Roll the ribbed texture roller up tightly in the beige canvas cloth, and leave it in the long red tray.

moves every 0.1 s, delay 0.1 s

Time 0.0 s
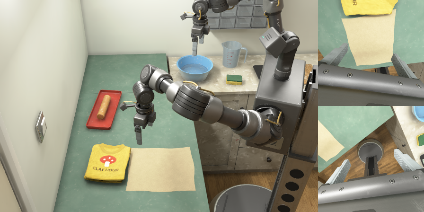C539 R545709620500600500535500594110e619638630 L483756523500600500535500594110e524676477

hold
R500498500 L500498500
R500492500e500492500 L500492500e500492500
R500484500e500484500 L500484500e500484500
R501477500e500478500 L501477500e500478500
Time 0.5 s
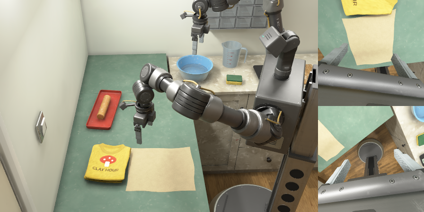C539 R544707620500600500535500594110e619638630 L483754523500600500535500594110e524675477

R501472500e501477498 L501472500e501475501
R501472500e501477498 L500472500e501475501
R500476500e500477499 L500475500e501476501
R500480500e500478501 L500480500e500479500
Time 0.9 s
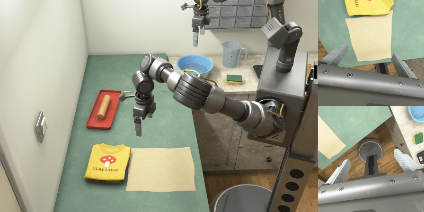C539 R545696620500600500535500594110e619628629 L483743523500600500535500594110e525665477

R500479500e500478500 L500479500e500478500
R500478500e500478500 L500478500e500478500
R500479500e500478500 L500478500e500479500
R500479500e499478501 L500478500e499479500
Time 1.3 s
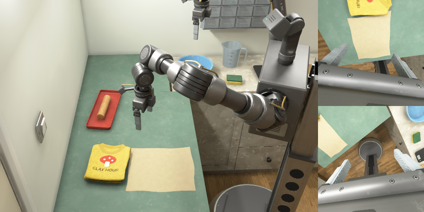C539 R545687620500600500535500594110e619619629 L483734523500600500535500594110e525657477

R500480500e499478502 L500481500e499479499
R500486500e499480503 L500486500e498483499
hold
hold
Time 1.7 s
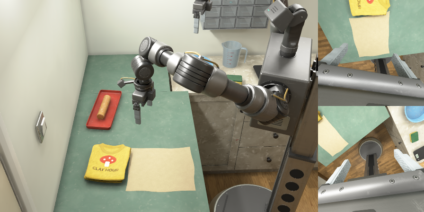C539 R545680620500600500535500594110e619611630 L483727523500600500535500594110e524648477

hold
hold
hold
hold
B504500500
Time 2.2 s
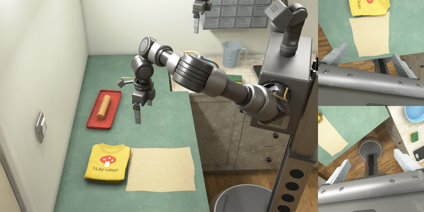C539 R544681620500600500535500594110e619610630 L483727523500600500535500594110e524648477

R500499500 B516500500
B533500500
B547500500
L493504503 B554500500
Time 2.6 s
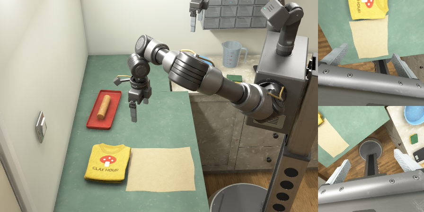C539 R539680622499600500535500594110e613610632 L477726525499600500535500594110e519648479

B553500500
R500500501 B545500500
B529500500
B513500501
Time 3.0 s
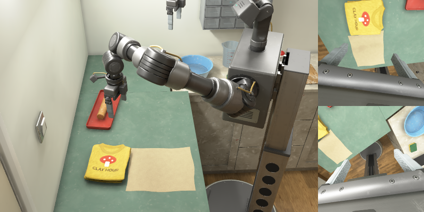C539 R515681631501600500535500594110e593610639 L454728534501600500535500594110e499648486

B502500507
B498500518
B499500532
R496501499 L497502499 B500500544
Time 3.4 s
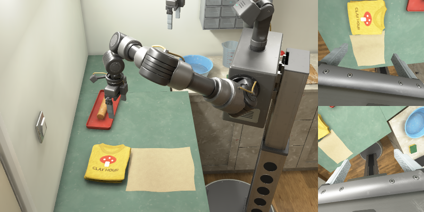C539 R515680628500600500532500595110e589610640 L457726529500600500532500595110e497648485

L496503498 B501500554
B500500562
R502499497 B500500570
L504497499 B500500577
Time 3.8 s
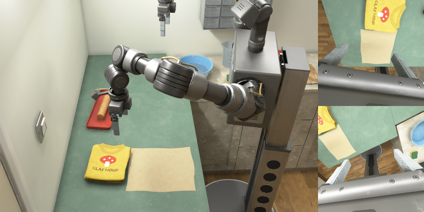C539 R504681612500600500516500599110e578610636 L463728504500600500516500599110e510648469

B500500579
B500500582
B500500581
B500500579
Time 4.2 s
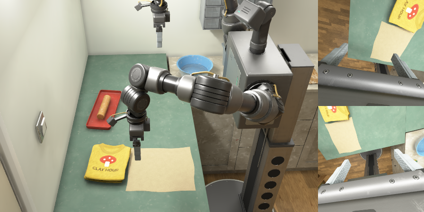C539 R497681586500600500493500600110e563610627 L482727472500600500493500600110e535648449

B500500574
B500500567
B500500558
R499500502 B500500549
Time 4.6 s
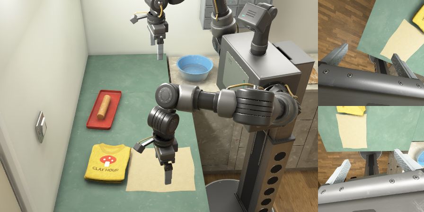C539 R496680562500600500473500596110e551610615 L504727448500600500473500596110e561648436

B500500538
R499500502 L498500502 B500500527
B500500514
R500500503
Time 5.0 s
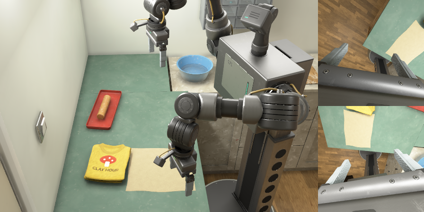C539 R497680551500600500463500593110e545610608 L516727438500600500463500593110e577648431

L499499502
R499500502
hold
hold
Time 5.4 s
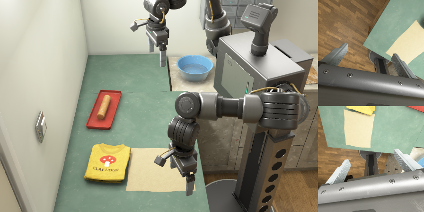C539 R496680551500600500463500593110e545610608 L516727438500600500463500593110e578648431

R500501500500501500500 L501501500500501500489
R497505503499506499500 L502506505500506500500
R493511508497514497495e480504516 L503512511500513500478
R486521515494526495500e459512532 L505523520500524499500
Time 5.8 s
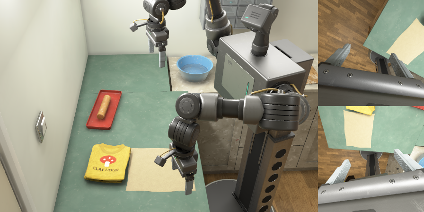C539 R496682552501600499468501595110e544610609 L517729439500600500468500595092e577648431

R479529521492536494492e441522547 L506532528500533498489
R475535525491542493500e431534556 L508539533501540498500
R473536526491544492500e433545559 L508540535502542499489
R474536526491546491500e441551557 L510541536503543501500e486521495
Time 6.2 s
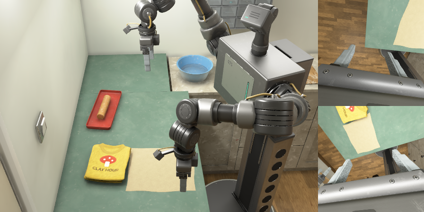C539 R489692558506599488511511599102e523618625 L519740448502600500507500600077e574652430

R475535526491546491496e457549553 L511542536504543502489e484527493
R476534524493545490500 L511542535505543502500
R477534523494545488497 L511543536506543502488
R477533523495546486500 L510544538507543504500
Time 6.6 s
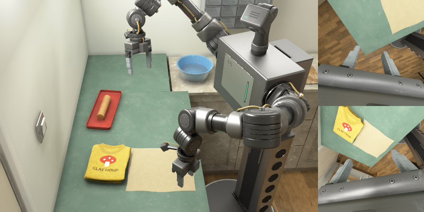C539 R477708570506596471575515565095e504637646 L523759465501600504569496572048e568661428

R476532523495545485500 L510543538508541505494
R476532523495545484500 L510542538509540506500
R477532523495545484496e495533529 L510540535509537506500e484531502
R477532523495545484500e498531527 L508531527507528505500
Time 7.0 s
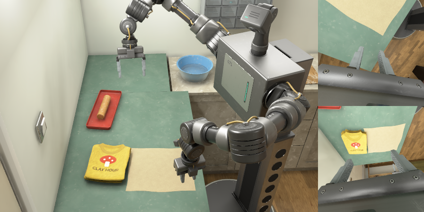C539 R467721579505592461600498507091e498653660 L527776480500599515597496523037e560674428

R477532524496545484500 L506521518505519504500
R476531524497545484500 L503509509503510502500
R477531523497544483496 L501503503
R478530523498543483500
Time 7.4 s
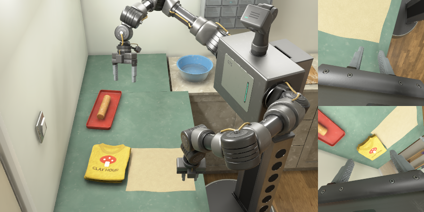C539 R458734589499589455582475448087e497665669 L529784487500598521600500499037e557681429

R478531523498544483500e499521511
R477531524498545482500e499518508
R477531524498544482495
R477531524498544483500
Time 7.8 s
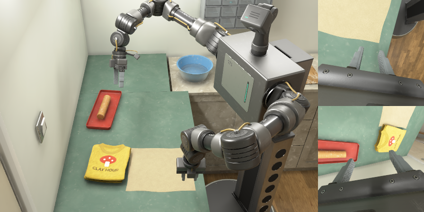C539 R448747598493589455529459414082e496674674 L529784487500598521600500499037e557681429

R477531524499545483500
R478530524499545484500
R478530524500545485496
R478531525501546486500e494512496
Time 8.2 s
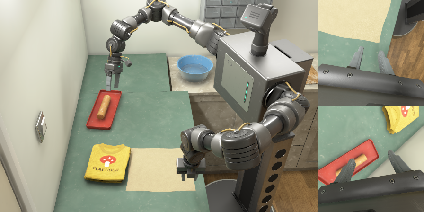C539 R439759608488591460463458417078e495682675 L529784487500598521600500499037e557681429

R478531525501546485500
R478531525501545486500
R479531525501545486497
R480530524502544486500
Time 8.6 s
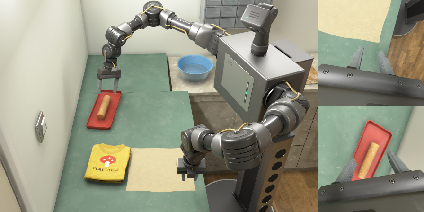C539 R430772618484594470414472457075e492688672 L529784487500598521600500499037e557681429

R482527522502541487500
R486521516501532491500
R491514511501521494500
R496506506500510497500
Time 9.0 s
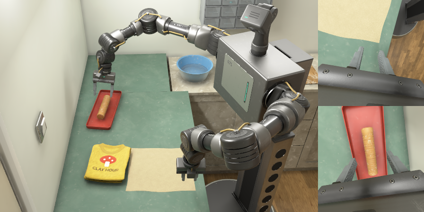C539 R423782626487597479401488505075e486694665 L529784487500598521600500499037e557681429

hold
hold
hold
hold
R500507500501500500493
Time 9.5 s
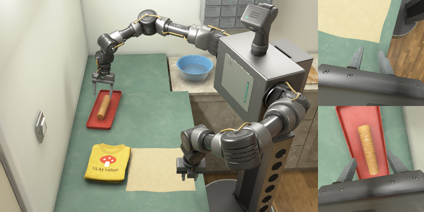C539 R423783627488597480401490511075e486696663 L529784487500598521600500499037e557681429

R500514500501500500487e498505497
R500524499e496508495
R500529499
R500529499
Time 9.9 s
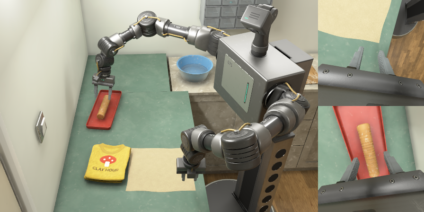C539 R423789627488597481401490511062e485698662 L529784487500598521600500499037e557682429

R500527500500500500496
R499521500
R500519500
R500514499
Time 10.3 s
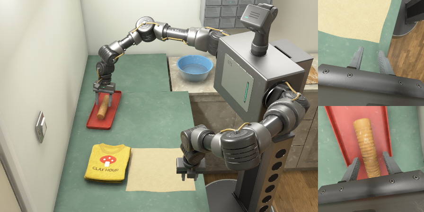C539 R423800627488597481401490511058e483704660 L529784487500598521600500499037e557681429

R501511499
R500505500
hold
R500500500
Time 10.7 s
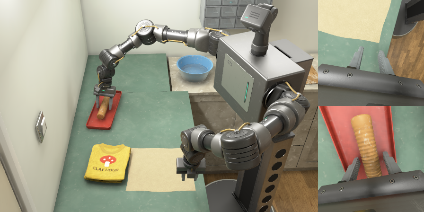C539 R423804627488597481401490511058e483707658 L529784487500598521600500499037e557681429

R500500500500500500462
hold
hold
hold
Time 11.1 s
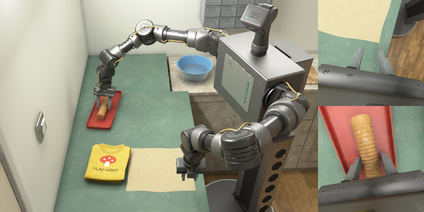C539 R422804627488597481401490511041e483707658 L529784487500598521600500499037e557681429

hold
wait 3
R501496500
R501491500
R501482498
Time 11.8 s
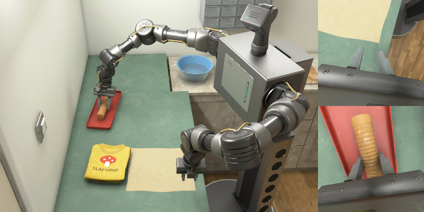C539 R423804627488597481401490511039e483707659 L529784487500598521600500499037e557681429

R503475495
R509468489
R515466482
R523467470
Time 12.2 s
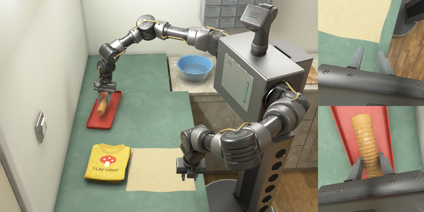C539 R425794624488597481401490511039e484701661 L529784487500598521600500499037e557681429

R530472462e503482504
R535478454499499499500e500485498
R539485450e496490490
R541492446500498498500
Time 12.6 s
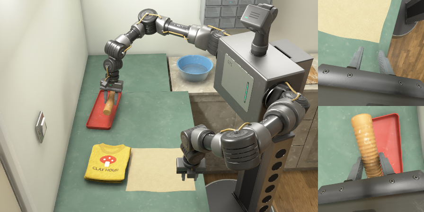C539 R437783608488597480401490510039e486694663 L529784487500598521600500499037e557682429

R543497445500498497500
R544499444499497497500
R544500444499497497500e487499467
R544500444e486497459
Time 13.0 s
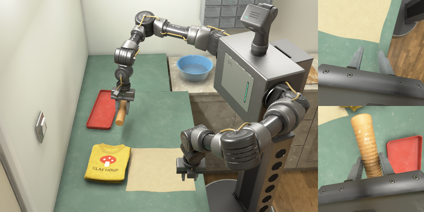C539 R454782586491598480401493508039e482694655 L529784487500598521600500499037e556681429

R544499444500498498500
R544499444500498497500
R543500445500497497500
R544500445499497497500e494501444
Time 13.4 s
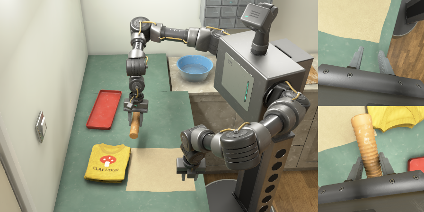C539 R472782564495598480400496505039e477693637 L529784487500598521600500499037e556681429

R543500446499498498500e497500442
R542502447500498498500e500503440
R539505449e502506444
R536512455500499498500e506511447
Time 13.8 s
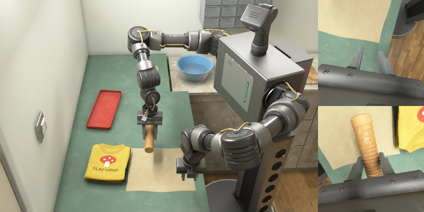C539 R489783542498598480400499502039e475694614 L529784487500598521600500499037e557681429

R532515459e508514452
R527516465e509515458
R523515471e508513466
R516511481e507508476
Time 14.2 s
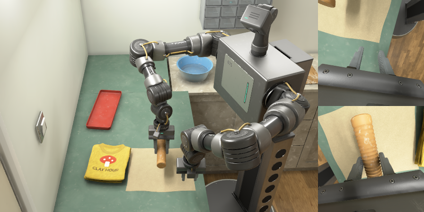C539 R502789526500598480400500501039e478699593 L529784487500598521600500499037e557681429

R510508488
R505503494
R502501498499500500500
hold
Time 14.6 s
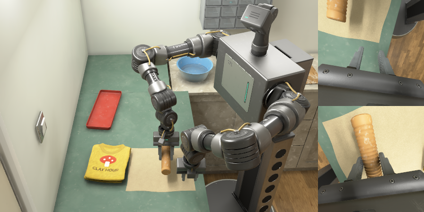C539 R506792521500598480400500501039e481702586 L529784487500598521600500499037e556681429

hold
hold
R499505501
R498512502
R498520503
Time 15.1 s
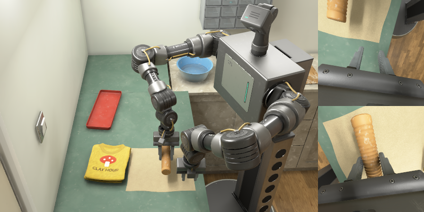C539 R506793521500598479400500501039e481703586 L529784487500598521600500499037e557681429

R498524503500499500500
R498522502
R498518501
R500512500
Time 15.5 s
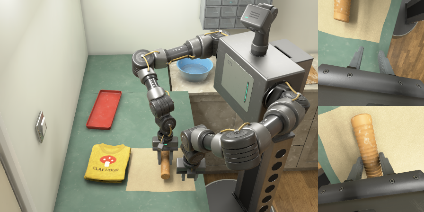C539 R505801522500598479400500500039e481709587 L529784487500598521600500499037e557681429

R500508501500500500517
hold
R500501500
hold
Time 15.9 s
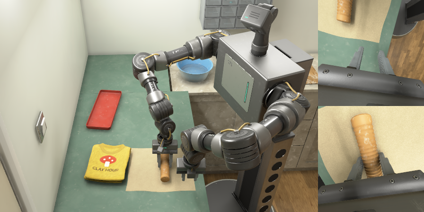C539 R505805522500598479400500500042e481712587 L529784487500598521600500499037e557681429

hold
hold
hold
hold
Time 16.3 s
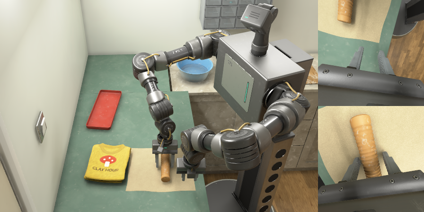C539 R505805522500598479400500500056e481712587 L529784487500598521600500499037e557681429

R500495501
R500488501500500500497
R501479501 L500501501
R503474502e498477500 L501502504
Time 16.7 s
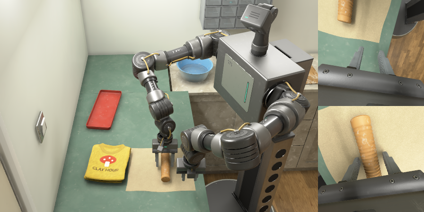C539 R505803522500598479400500500056e481711587 L529784487500598521600500499037e557681429

R510476505500500500496e498479501 L503506510
R518483510500500500491 L505511517
R527492516 L506515524
R534499520500500500495 L506519528
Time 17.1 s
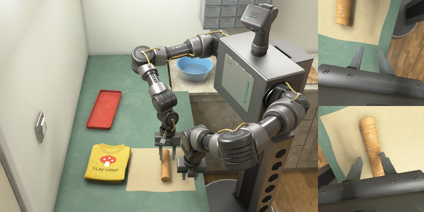C539 R509794524500598479400500500044e480704588 L530786490500598521600500499037e554683431

R539504523 L506519529
R539505523 L507518527
R538505522 L506514522
R535504519e507502482 L504509514
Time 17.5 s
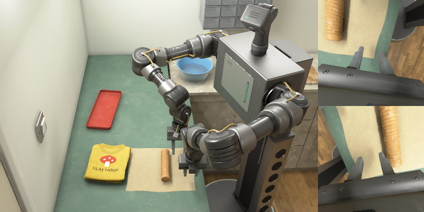C539 R523795533500598479400500500039e481706586 L532794502500598521600500499037e545691438

R527503515e507502484 L502504506
R518502510501500500497e504502488 L501501502
R509502505e503502493
hold
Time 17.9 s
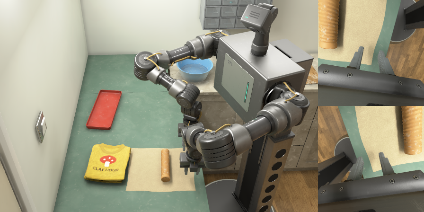C539 R534796540500598479400500500039e483708580 L533796505500598521600500499037e543694441

L500500500
hold
hold
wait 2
R499506500 L500506500500499500500
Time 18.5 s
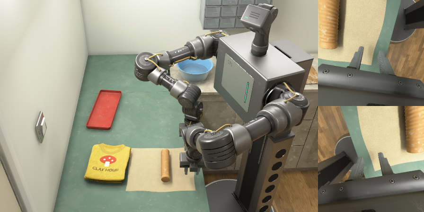C539 R535796540500598480400500500036e484707579 L533796505500598521600500499037e543694441

R497512500500499500500 L500513499
R496519500 L500520498500498500500e497514503
R495523499499498500500 L499523498e497517502
R496520500 L499520500500499500500
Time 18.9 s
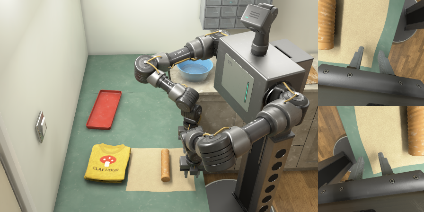C539 R534802540500598480400500499036e483712581 L533802505500598521600500501037e543697441

R498515500 L500515500
R500509500 L500508500
R501506500 L500506500e502510498
Le502510498
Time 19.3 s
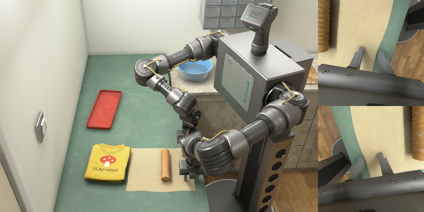C539 R533807540500598479400500498037e483718584 L533807505499598521600500502037e542702441

R500504500 L500505500
hold
L500505500500500499500
hold
R499504500501500499491 L499505500500500499491
R498504500 L498504500
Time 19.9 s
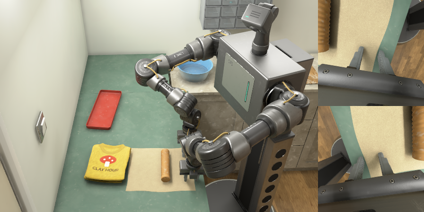C539 R533807540499598479400499498037e483718583 L533807505498598521600501502037e543704440

R496503500500500499482 L496504500500500499482
R496503500 L496504500
R497503500500500498491 L497503500500500498491
R495503500 L496503500
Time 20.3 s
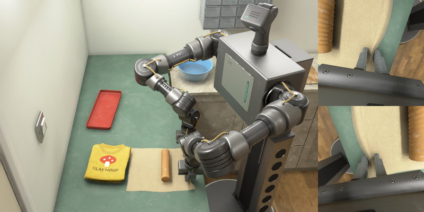C539 R531807540499598479400499498018e483718584 L532807505498598520600501502018e542704441

R496502500500500499495 L496503500500500499495
R494502500500500500495 L495503500500500499495
R496502500 L496503499
L496503499
